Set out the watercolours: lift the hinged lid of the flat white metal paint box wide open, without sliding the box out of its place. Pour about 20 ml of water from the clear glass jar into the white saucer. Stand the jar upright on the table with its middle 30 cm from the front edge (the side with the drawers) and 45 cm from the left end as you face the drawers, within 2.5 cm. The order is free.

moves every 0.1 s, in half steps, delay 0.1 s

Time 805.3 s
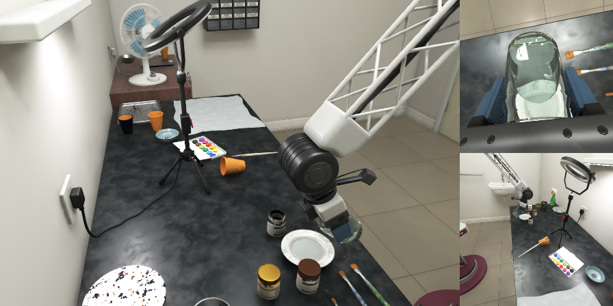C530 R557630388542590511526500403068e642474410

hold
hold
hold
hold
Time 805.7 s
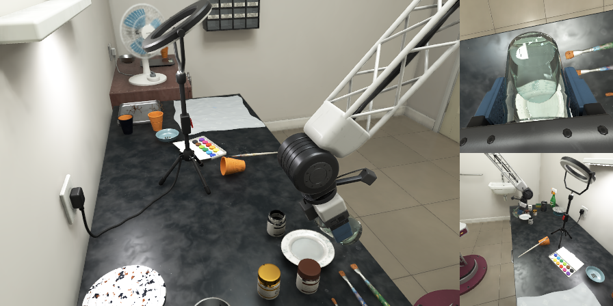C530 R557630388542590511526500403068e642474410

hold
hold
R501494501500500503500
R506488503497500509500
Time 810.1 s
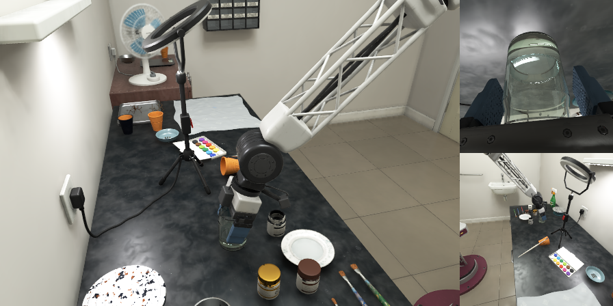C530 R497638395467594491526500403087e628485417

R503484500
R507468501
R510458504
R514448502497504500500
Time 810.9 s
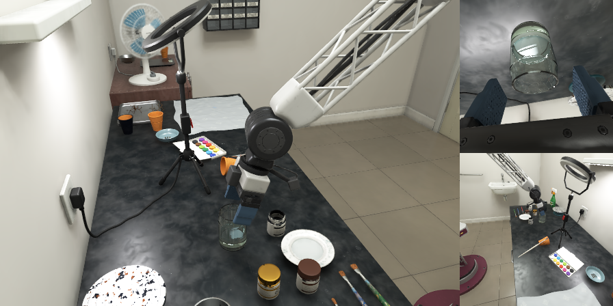C530 R503623395467593486519492402087e640475420

R548482501473522499460
R554492501472524498460
R557498504473524497460
R557500504472524498465e533476515
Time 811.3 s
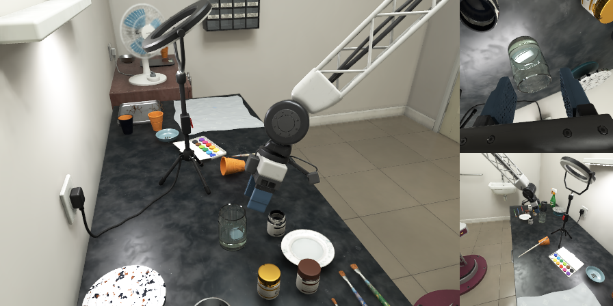C530 R514619395464590474502473404047e649470423

R560504504470522497500
R560506504470522497500
R560502504472524498500
R560504504472524498500
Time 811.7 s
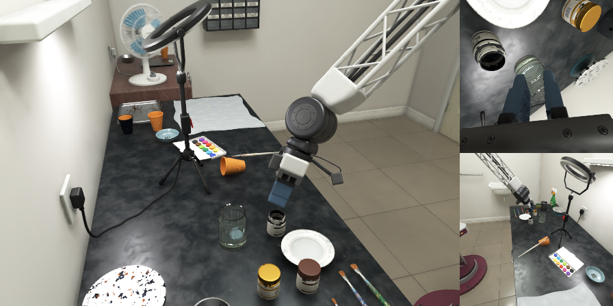C530 R527620396460583462486453413016e657466426

R560504504472524498500
R558504505473524497500
R558502505473524497500
R558504505472522498500
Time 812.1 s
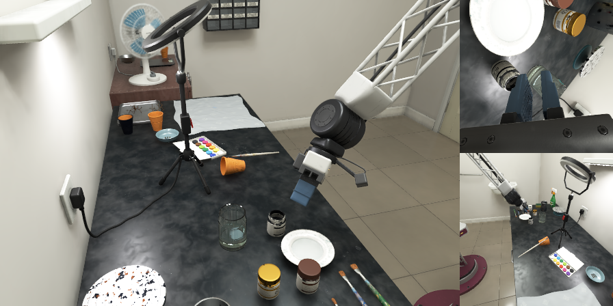C530 R540621397454575453470437428016e666465428

R557504504472522498500
R554508504473522499500
R548512504475518501500
R534524505475512504500
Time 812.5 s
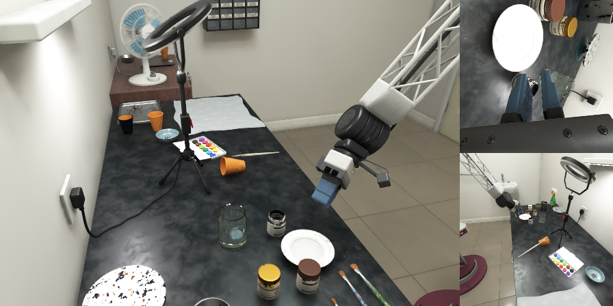C530 R552622398446565447459424449016e675465430

R521538504476506508500
R509550503481498512500
R499556501483494515500e439548509
R496554502483494515500
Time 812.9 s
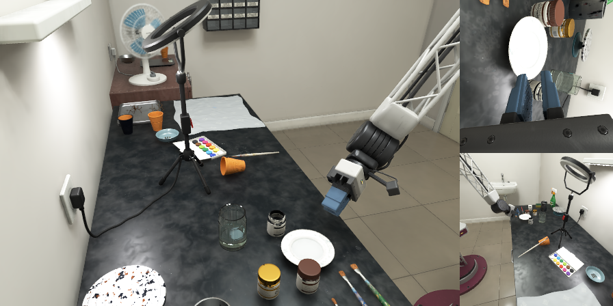C530 R556631399440552439464415463016e667474432

R496546502485494513500
R496534502490494510500
R497522500495496506500
hold
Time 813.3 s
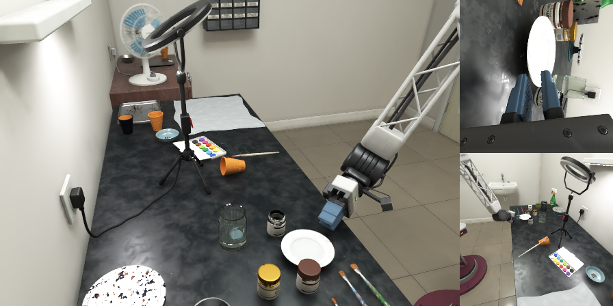C530 R555640399439541432473409469016e658481433

R500502500
hold
hold
R496502496
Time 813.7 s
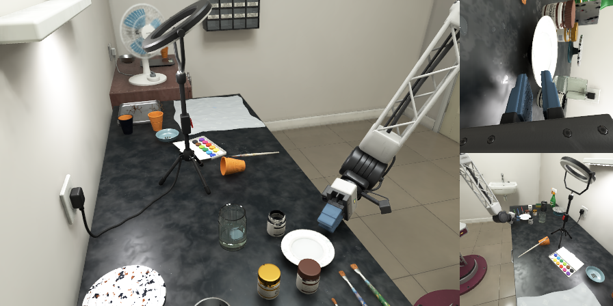C530 R555640399439540432473409470016e658482433

R493506490
R490510485
R488510483
R487510485
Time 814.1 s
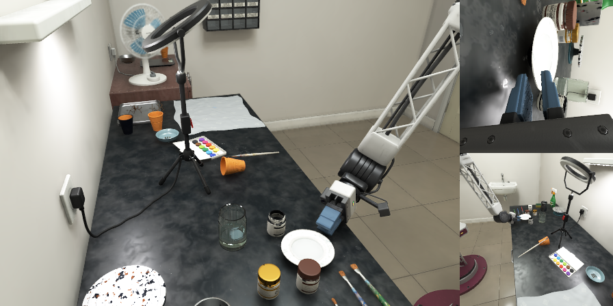C530 R553642397439540432473409470016e656483432

R488508486
R491506489
R494504495
hold
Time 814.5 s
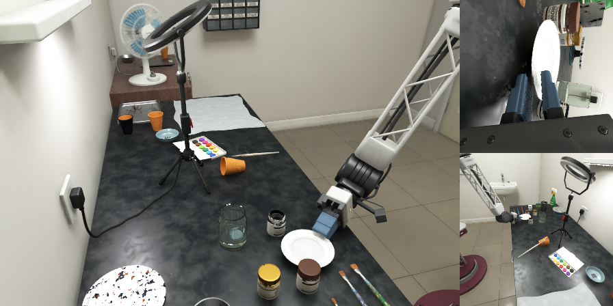C530 R551643394439540432473409470016e654485431

hold
R500500500500500500485
hold
hold
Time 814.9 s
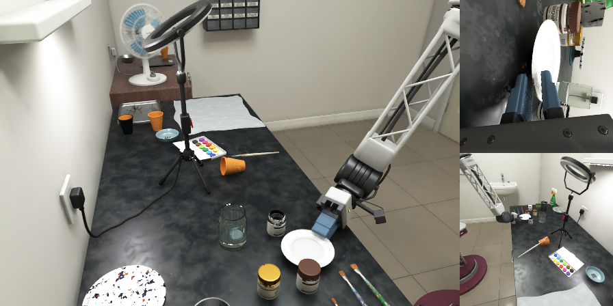C530 R550644394439540432473409470016e654485431

hold
hold
hold
hold
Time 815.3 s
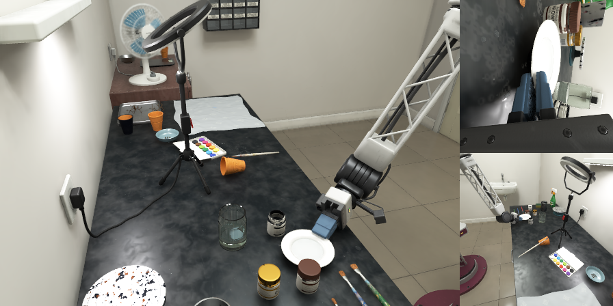C530 R550644394439540432473409470005e654485431

hold
hold
hold
R501500501
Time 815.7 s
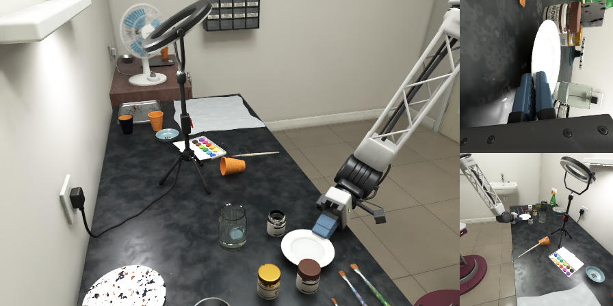C530 R550644394439540432473409470005e654485431

R503498503
R504496507
R506492511499502501500
R511492521
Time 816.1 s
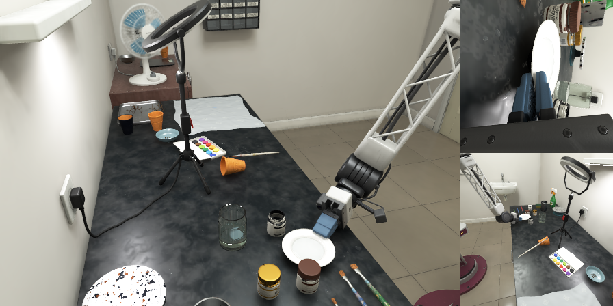C530 R551643395439541432473409470005e655484432

R515492528500504500500
R521492536500506500500
R524492545500506500500
R526494549499508501500
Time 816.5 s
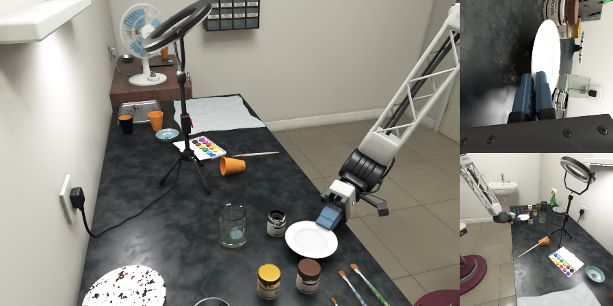C530 R555641402437540434472409471005e659482435

R523496552499508501500
R517498555500508500500
R510498556500508500500
R502500557500510500500
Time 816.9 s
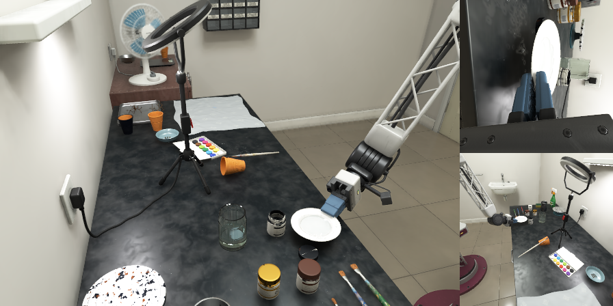C530 R559641413433540438471408473005e663480440

R495502558500510500500
R486504558500508500500
R482506560500508500500
R481506559499510501500
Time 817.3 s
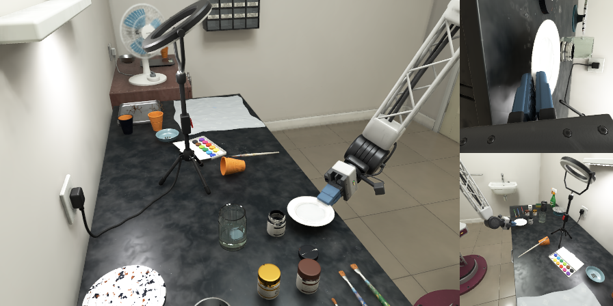C530 R558641426429541442469409474005e662481446

R481506559499510501500
R479506557500510500500
R479504557500510500500e484504526
R482506551500508500500
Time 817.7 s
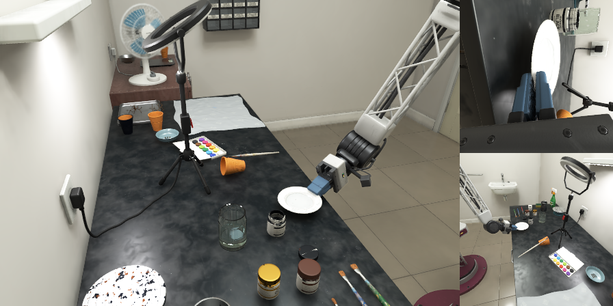C530 R554643439425540447467409477005e659483451

R486508544500506500500
R488506536501506501500
R491508527
R495510517499502501500
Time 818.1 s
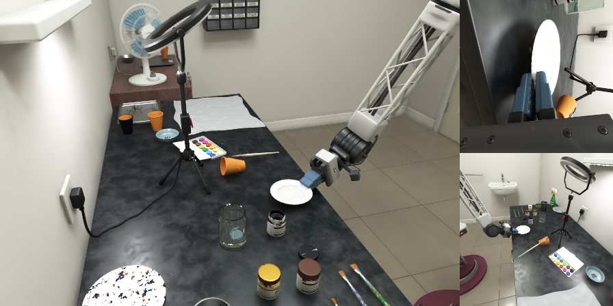C530 R551644448423541451466409478005e657485455

R497508509
R500506503
R500504500
R500504500
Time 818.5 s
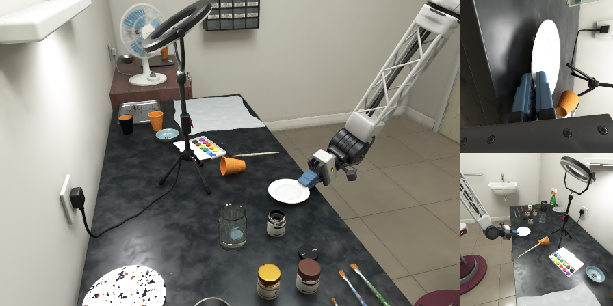C530 R550646449423540451466408479005e656486456

hold
hold
hold
hold
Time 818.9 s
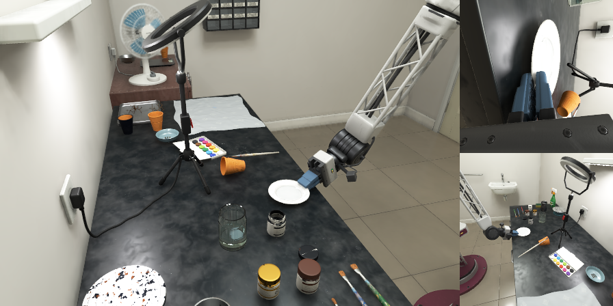C530 R550646449422540451466408479005e656486456

hold
R500500500500502500511
hold
R500500500500500500500
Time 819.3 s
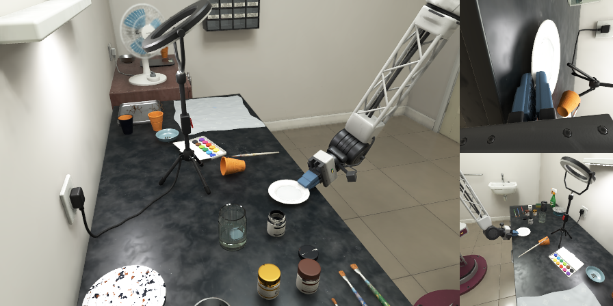C530 R550646449422540452466408479005e656486456

hold
hold
hold
hold
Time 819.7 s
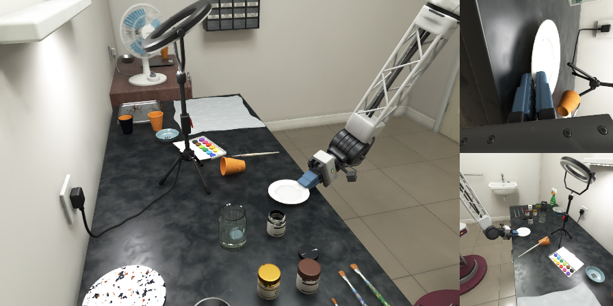C530 R550646450422540452466408479005e656486456

hold
hold
hold
hold
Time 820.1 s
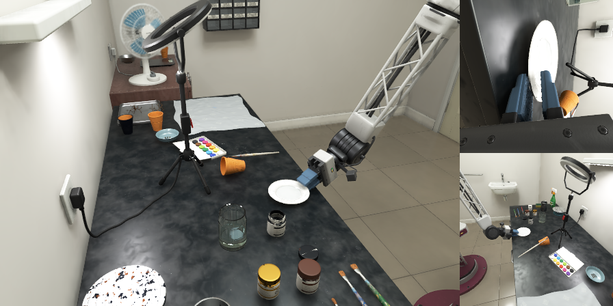C530 R550646449422539451466408479015e656486456

hold
hold
R504506501
R509504505
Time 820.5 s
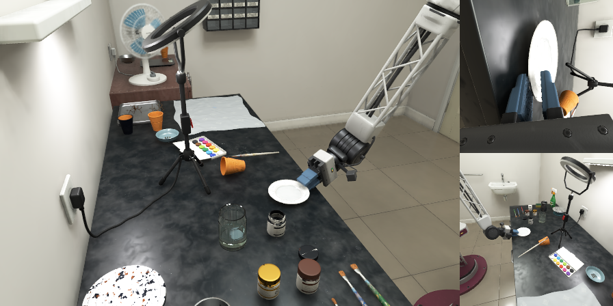C530 R550646449422539451467408479015e656486456

R517502511
R526494516503500497540
R533476520504500493540
R536456523507500487540
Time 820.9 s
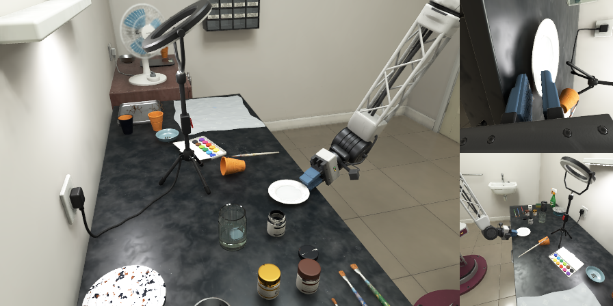C530 R554644452422541452465409478016e661483457

R538438524512500481540
R536434523514500480530
R527446518511500483500
R517464511507500490500
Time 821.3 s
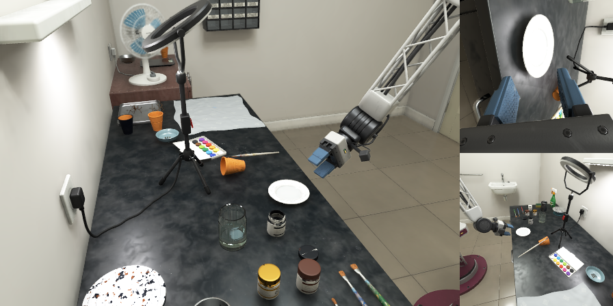C530 R562632457428554456454416471060e676470454

R509484505503500494500
hold
hold
hold
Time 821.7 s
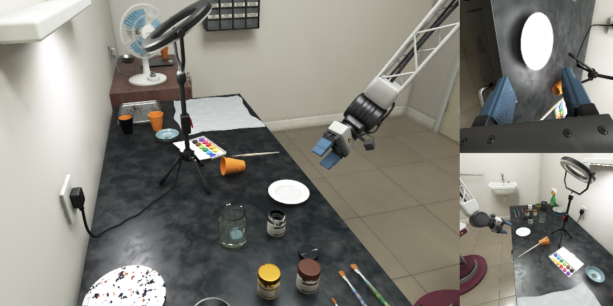C530 R563629458430557457451418470060e678468454

hold
hold
hold
hold
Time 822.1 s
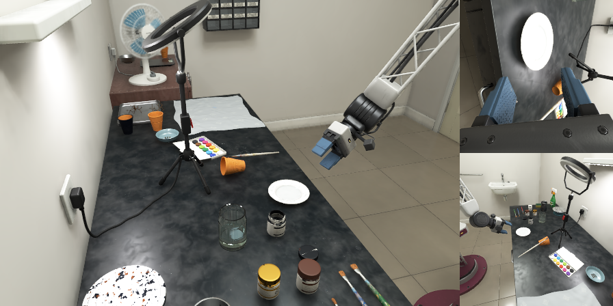C530 R563629458430557457451418470060e678468454

hold
hold
hold
hold
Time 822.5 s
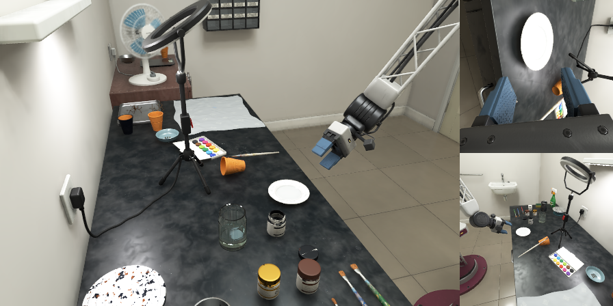C530 R563629458430557457451418470060e678468454

hold
hold
hold
hold
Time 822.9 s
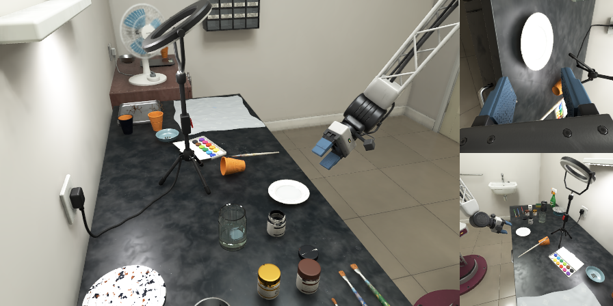C530 R563629458430557457451418470060e678468454

done
